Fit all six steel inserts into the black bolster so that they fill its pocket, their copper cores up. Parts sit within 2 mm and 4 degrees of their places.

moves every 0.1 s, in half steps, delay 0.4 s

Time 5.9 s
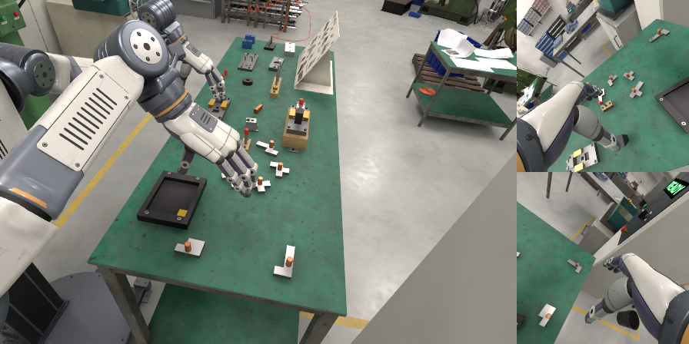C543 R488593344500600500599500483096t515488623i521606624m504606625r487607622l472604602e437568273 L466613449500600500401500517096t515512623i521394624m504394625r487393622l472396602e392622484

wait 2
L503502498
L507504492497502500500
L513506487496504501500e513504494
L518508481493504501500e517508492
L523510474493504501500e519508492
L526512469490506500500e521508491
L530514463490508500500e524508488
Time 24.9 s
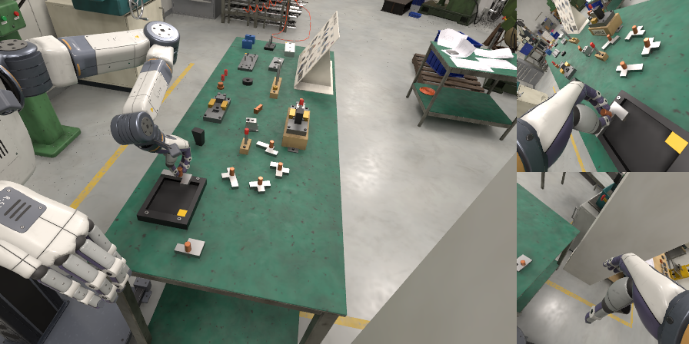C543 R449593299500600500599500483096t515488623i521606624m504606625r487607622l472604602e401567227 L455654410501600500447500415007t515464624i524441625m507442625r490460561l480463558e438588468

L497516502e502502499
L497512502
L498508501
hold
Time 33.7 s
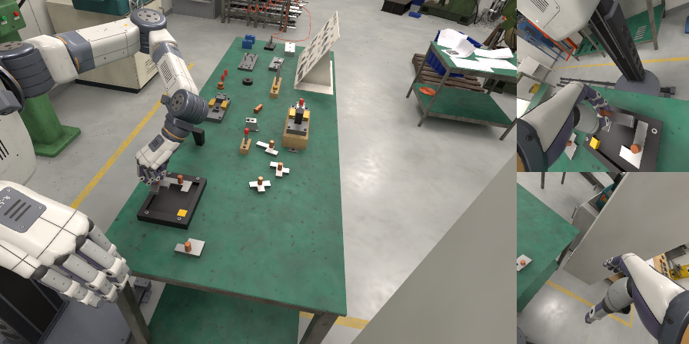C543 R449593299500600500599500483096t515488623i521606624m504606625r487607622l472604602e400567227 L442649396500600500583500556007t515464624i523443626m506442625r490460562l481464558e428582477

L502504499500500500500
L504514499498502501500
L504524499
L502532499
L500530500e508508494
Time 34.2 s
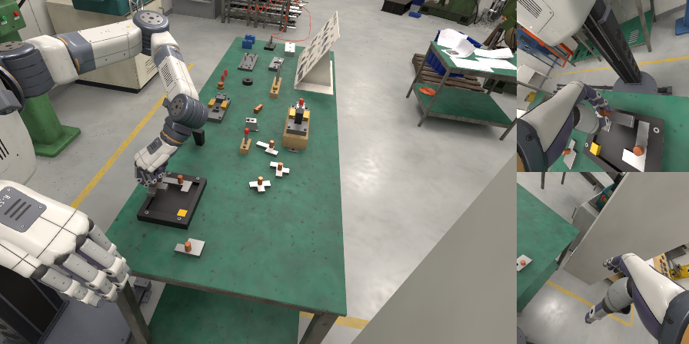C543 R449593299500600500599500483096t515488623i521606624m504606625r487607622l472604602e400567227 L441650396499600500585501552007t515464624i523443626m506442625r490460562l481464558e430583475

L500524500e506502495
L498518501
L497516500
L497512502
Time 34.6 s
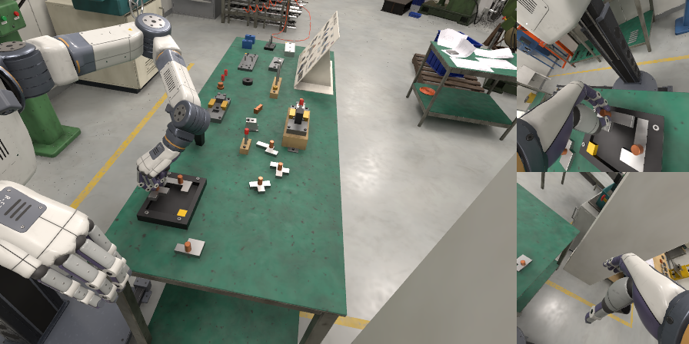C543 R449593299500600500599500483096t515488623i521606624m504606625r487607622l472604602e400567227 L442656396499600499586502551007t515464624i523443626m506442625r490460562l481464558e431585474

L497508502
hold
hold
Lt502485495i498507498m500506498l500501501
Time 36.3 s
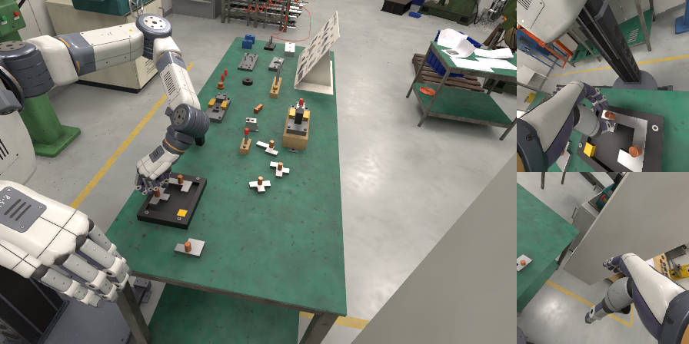C543 R449593300500600500599500483096t515488623i521606624m504606625r487607622l472604602e400567227 L443654394499600499586501552026t514473625i524432625m506433625r490460565l479462558e432584473

L565500402502490499500e560500411
L563506406500490497500e553504409
L561514410500492497500e544506411
L546526433499494498500
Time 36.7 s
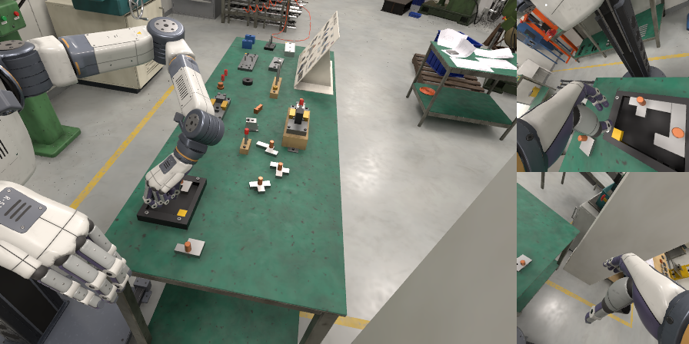C543 R449593299500600500599500483096t515488623i521606624m504606625r487607622l472604602e400567227 L454651377499600500583501556025t514473625i524433625m506433625r490460566l479462559e443582462

L527534460
L513526484
hold
hold
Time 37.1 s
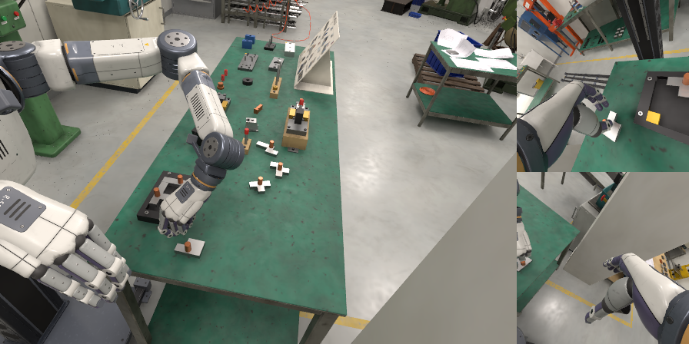C543 R449593299500600500599500483096t515488623i521606624m504606625r487607622l472604602e400567227 L468653357500600501579500561025t514473625i524433625m506433625r490460566l479461559e456584439

hold
L500510500t501493499i500505500m500504500
L502522499
L502528499i500505500
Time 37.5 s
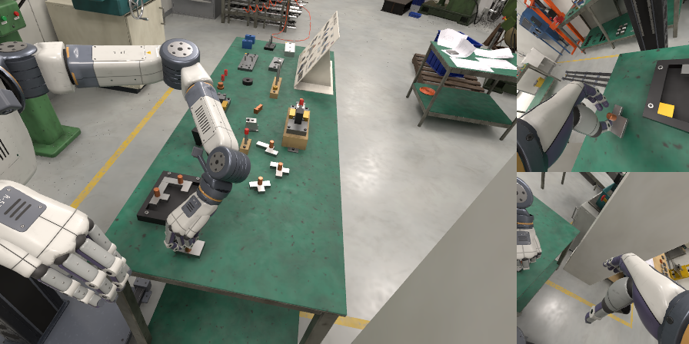C543 R449593300500600500599500483096t515488623i521606624m504606625r487607622l472604602e400567227 L470657355500600500579500562025t514473625i524433625m506433625r490460566l479461559e457586436

L500526500500498500500t500496500i500505500m500504500
L500522500i500505500m500504500
L500516500t500502500i500505500m500504500
Li500506500m500504500
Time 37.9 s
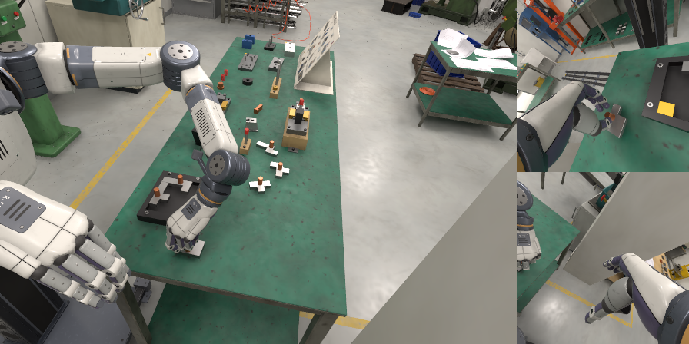C543 R449593299500600500599500483096t515488623i521606624m504606625r487607622l472604602e400567227 L470660354500600500579500562015t515467624i524438625m506436625r490460566l479461559e457589436

Li500501500m500504501
Lm500504500
Lm500505500
Lt500493498i499506498m500503498
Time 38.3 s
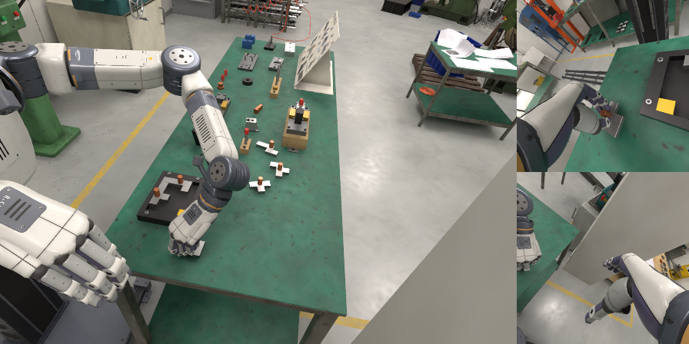C543 R449593299500600500599500483096t515488623i521606624m504606625r487607622l472604602e400567227 L470664355500600500578500562011t515468624i524443626m506441625r490460566l479461559e457591435

Lt501486496i498510497m500505497r500500497l500500498
Lt501488497i498508498m500504497l502502499
hold
hold
Ll501502501
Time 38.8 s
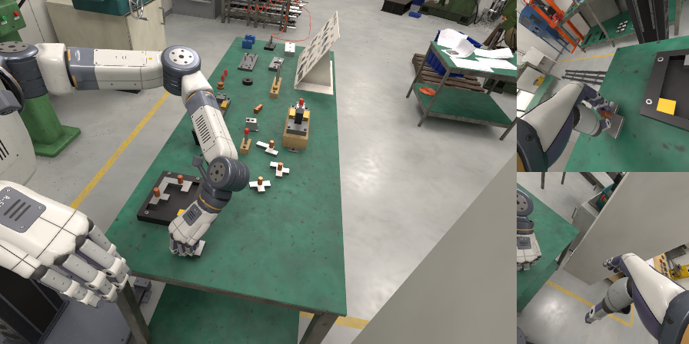C543 R449593299500600500599500483096t515488623i521606624m504606625r487607622l472604602e400567227 L470664354500600500578500562008t515468624i524445625m506444625r490460565l479461559e457591435

hold
Ll501501501
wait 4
L498480501e500484503
L497456502500498500500e499468508
L495434509500484500500
L490426523502468499500
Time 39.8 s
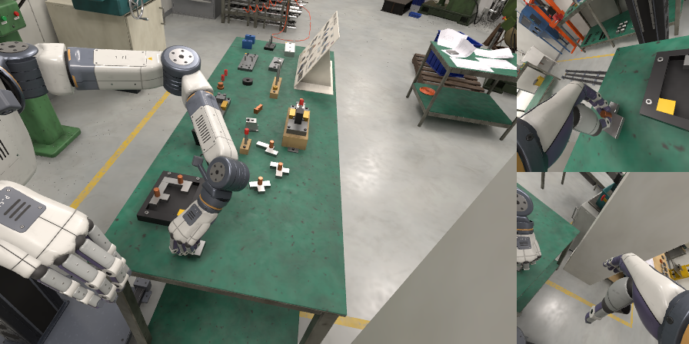C543 R449593299500600500599500483096t515488623i521606624m504606625r487607622l472604602e400567227 L470664355500600500578500562008t515467624i523445626m506444625r491460563l481465559e457591436

L484438541500452500500
L478464559500442500500e446466599
L477484564500438500500e439476597
L479488560500438500500e434480591
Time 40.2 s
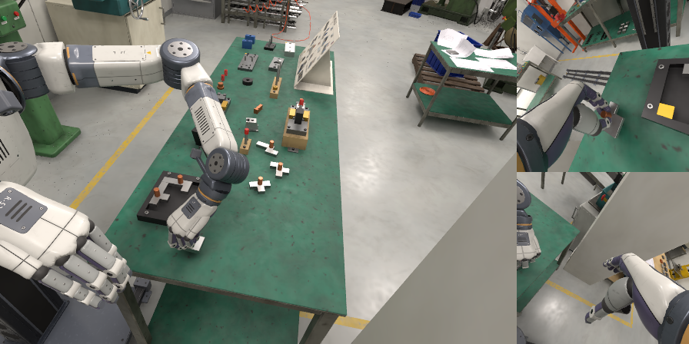C543 R449593299500600500599500483096t515488623i521606624m504606625r487607622l472604602e400568227 L469654356500600500573500568008t515468624i523445626m506444625r491460563l481465559e455583442

L477496557500438500500e429480585
L477498557500436500500e426484577
L478498556500438500500e425490570
L479496557500438500500e422494565
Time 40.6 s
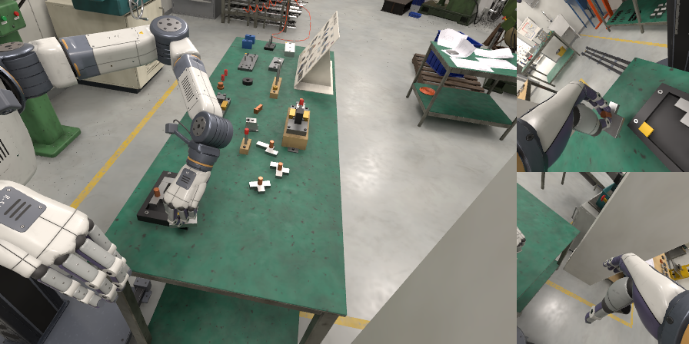C543 R449593300500600500599500483096t515488623i521606624m504606625r487607622l472604602e400567227 L465647368500600500540499592008t515468624i523445626m506444625r491460563l481465559e443578462

L478498559500436500500e416510562
L476498560500436500500e411528558
L476502563500438500500e407536554
L478506562501444502500
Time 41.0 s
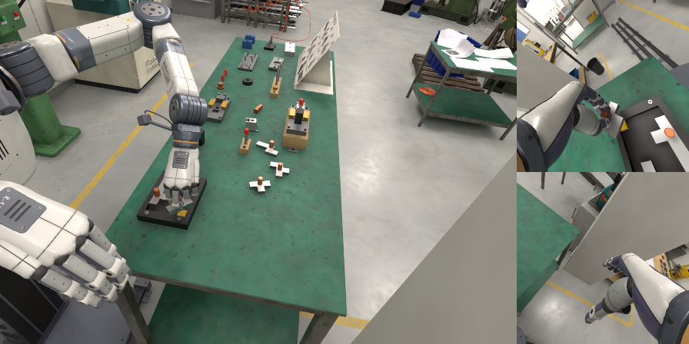C543 R449593299500600500599500483096t515488623i521606624m504606625r487607622l472604602e400567227 L460647380500600500495500600008t515468624i523445626m506444625r491460563l481465559e427576477

L482512551501456502500
L486516537500468500500
L492512519502482499500
hold
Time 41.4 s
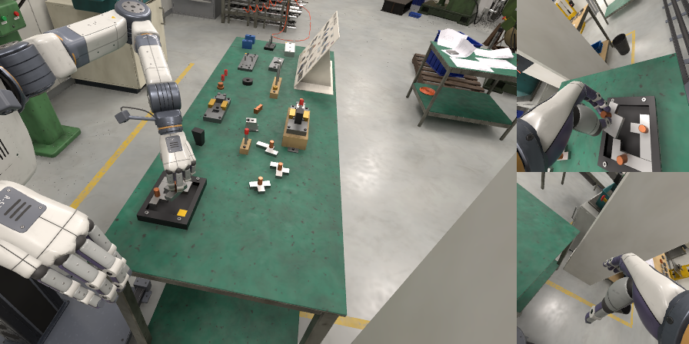C543 R449593299500600500599500483096t515488623i521606624m504606625r487607622l472604602e400567227 L456647391500600500457500590008t515468624i523445626m506444625r491460563l481465559e412580486

L500498500
hold
L500500500501500502500
L503506498505496509500
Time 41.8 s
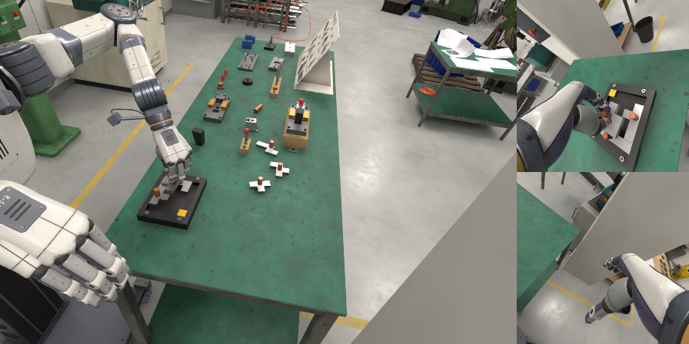C543 R449593299500600500599500483096t515488623i521606624m504606625r487607622l472604602e400567227 L453650399501600500436500576008t515468624i523445626m506444625r491460563l481465559e401585490

L507514497510494515500
L506524495
L503530498504498505500
L498526501
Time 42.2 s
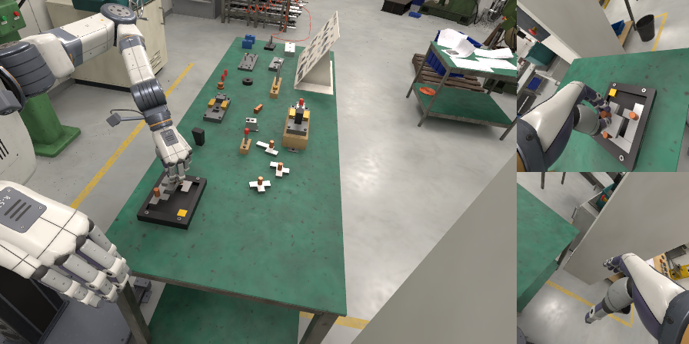C543 R449593299500600500599500483096t515488623i521606624m504606625r487607622l472604602e400567227 L453651399500600501435499576008t515468624i523445626m506444625r491460563l481465559e403584490

L498516501
L497510500
L500506500
L500506500
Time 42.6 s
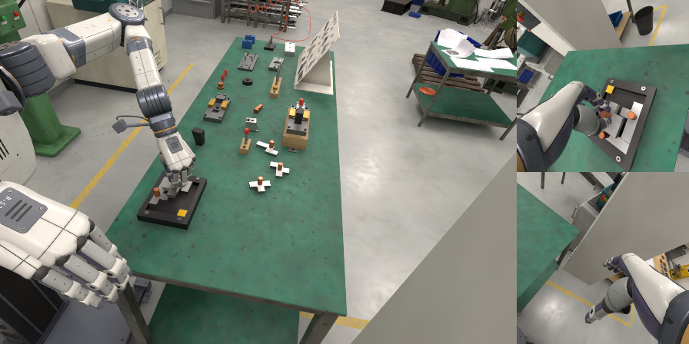C543 R450593299500600500599500483096t515488623i521606624m504606625r487607622l472604602e400567227 L454656399493600505434491574008t515468624i523445626m506444625r491460563l481465559e409584488

hold
hold
L501502502
hold
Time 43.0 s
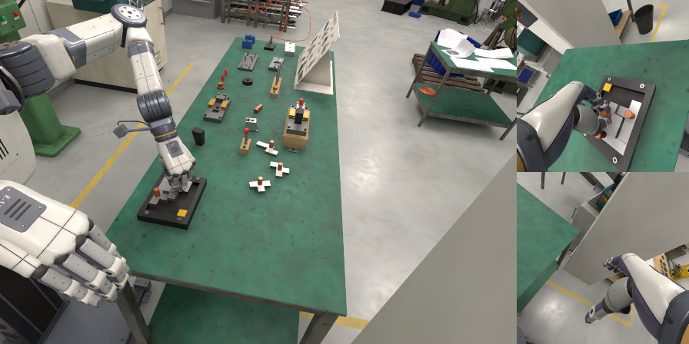C543 R449593299500600500599500483096t515488623i521606624m504606625r487607622l472604602e400567227 L454658399493600505434492574008t515467624i523445626m506444625r491460563l481465559e409584487

hold
L500494500
L500488500
L500488500500502500500
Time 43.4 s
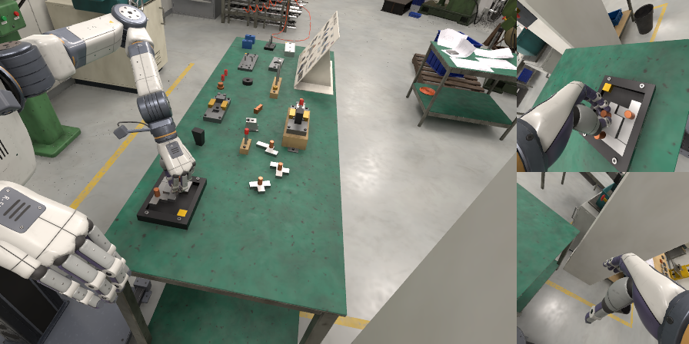C543 R449593299500600500599500483096t515488623i521606624m504606625r487607622l472604602e400567227 L454659399493600505434492574008t516467624i524445626m506444625r491460563l481465559e410584487

hold
L500500500
L500504500
L497504500
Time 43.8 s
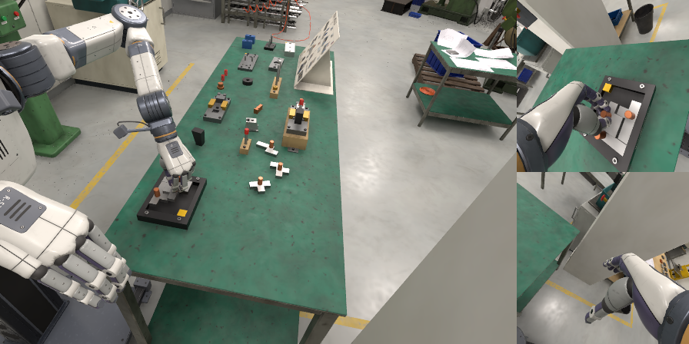C543 R449593300500600500599500483096t515488623i521606624m504606625r487607622l472604602e400567227 L454657399493600505434492574008t515467624i524445626m506444625r491460563l481465559e409584487

hold
L500498497
L502500496
L503500498
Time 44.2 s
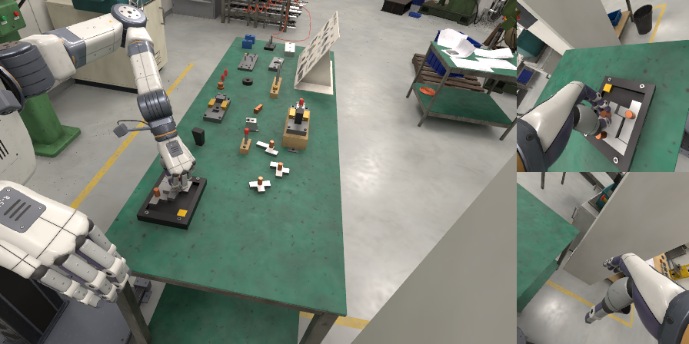C543 R449593299500600500599500483096t515488623i521606624m504606625r487607622l472604602e400567227 L454658399493600505434491575008t515467624i524445626m506444625r491460563l481465559e409584487

L504500502
L501498504
hold
L496500501
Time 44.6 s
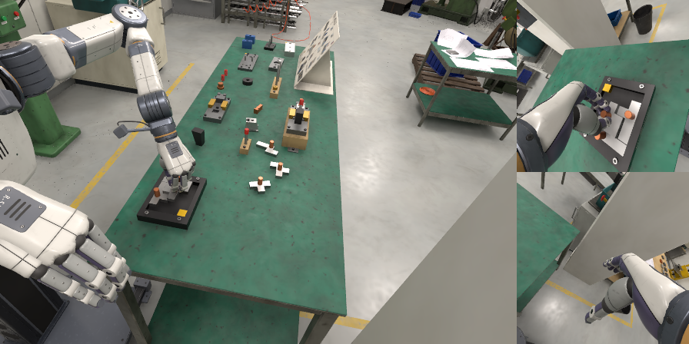C543 R449593299500600500599500483096t515488623i521606624m504606625r487607622l472604602e400567227 L454658398493600505434491575008t515467624i524445626m506444625r491460563l481465559e410584487

hold
L499502498
hold
hold
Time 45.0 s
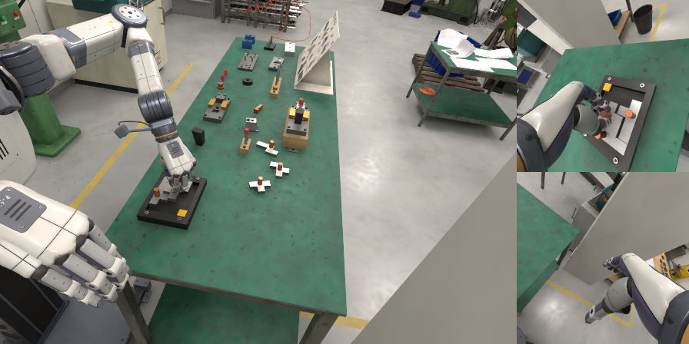C543 R449593299500600500599500483096t515488623i521606624m504606625r487607622l472604602e400567227 L454658399493600505434491575008t515467624i524445626m506444625r491460563l481465559e409584487

hold
L500504500
L500510503500498500500
L500510503
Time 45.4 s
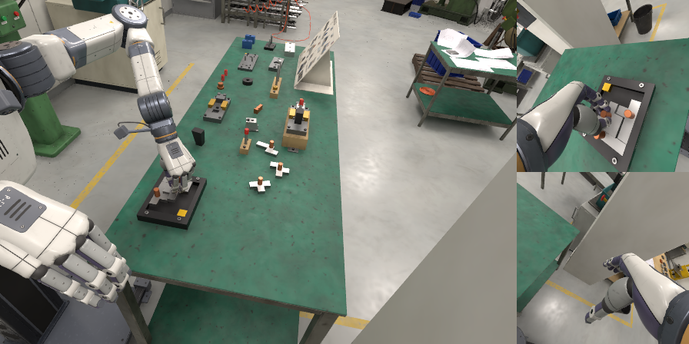C543 R449593299500600500599500483096t515488623i521606624m504606625r487607622l472604602e400567227 L454659399493600505434491575008t515467624i524445626m506444625r491460563l481465559e410584487

L498506501
L498504501
hold
hold
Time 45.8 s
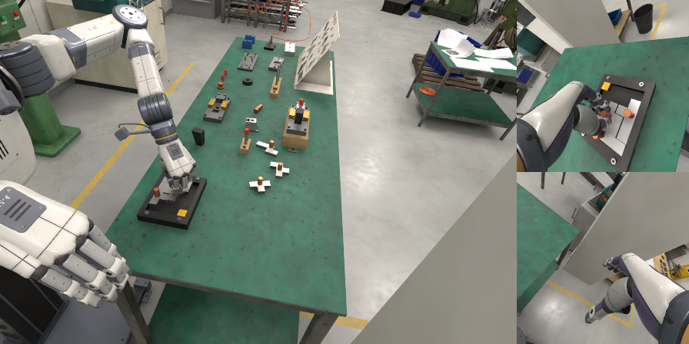C543 R449593299500600500599500483096t515488623i521606624m504606625r487607622l472604602e400567227 L454661399493600505434492574008t515467624i524445626m506444625r491460563l481465559e410584487

L498500501500500500500t500495499i499503499m500502499
Lt500501500i500501500m500501500
Lt500502500i500498500m500498500
Lt500504500i500496500m500496500
Lt500508500i501487499m500490500r500500501l499499500
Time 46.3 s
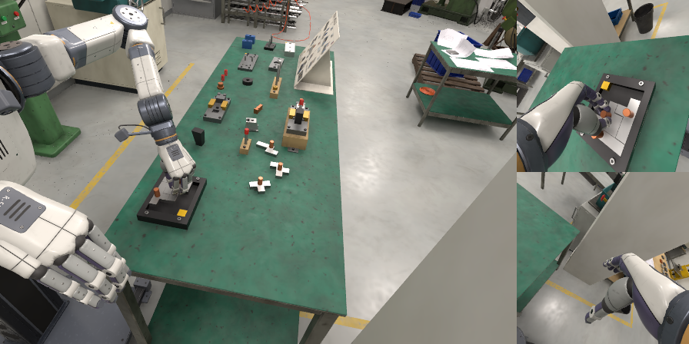C543 R449593299500600500599500483096t515488623i521606624m504606625r487607622l472604602e400567227 L453661399493600505433492574008t515467624i524445626m506443625r491460563l481465559e409585487

Lt500506500i500487499m500490500r500500502l499498500
L500498500t500502500i500492499m500494500l499497500
L502480499i499498500
L503458500500498500500i500502500r499500501
L509434508500482500500l500499500
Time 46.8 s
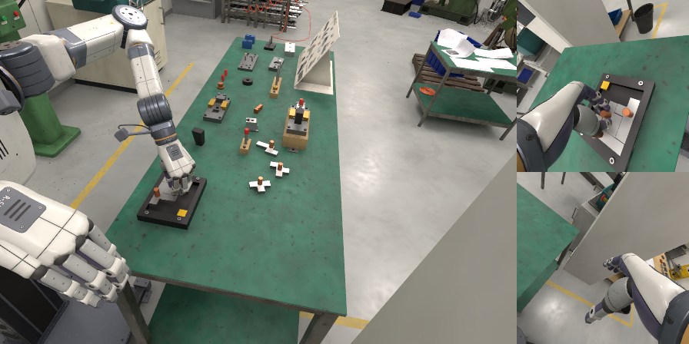C543 R449593299500600500599500483096t515488623i521606624m504606625r487607622l472604602e400567227 L453661399493600505434492574021t515473624i524437626m506437625r491460564l480464559e409585487

L521418519499462498500
L541428539499448498500
L562450555499440498500
L571474563502436499500
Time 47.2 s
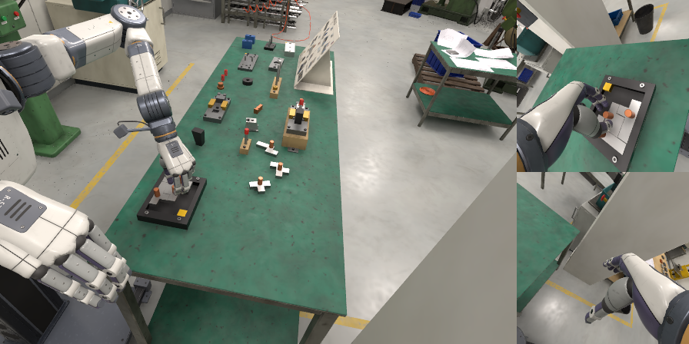C543 R449593299500600500599500483096t515488623i521606624m504606625r487607622l472604602e400567227 L454655400493600505432492573026t515474624i524433625m506433625r490460565l479462559e407584488

L571490563502436499500
L570498562500436497500
L569500560502436496500
L566502560503436498500
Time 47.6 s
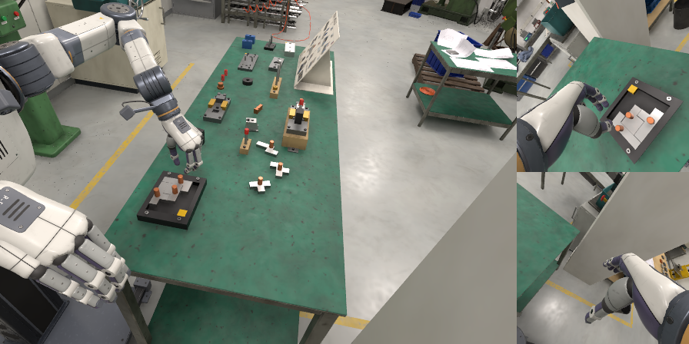C543 R449593299500600500599500483096t515488623i521606624m504606625r487607622l472604602e400567227 L464642408493600501409493542026t515474624i524433625m506433625r490460566l479461559e403583490

L565502558503436498500
L563502557503436498500e542486482
L562500555503436498500e547482478
L563500557503436498500e553482470
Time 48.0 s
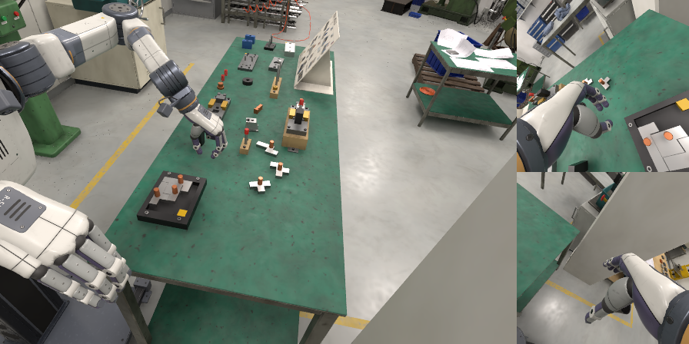C543 R449593299500600500599500483096t515488623i521606624m504606625r487607622l472604602e400567227 L478641421495600498400495496026t515474624i524433625m506433625r490460566l479461559e407582488

L562502555502436499500
L563500557503436500500
L566500557504436499500
L566502557504436499500
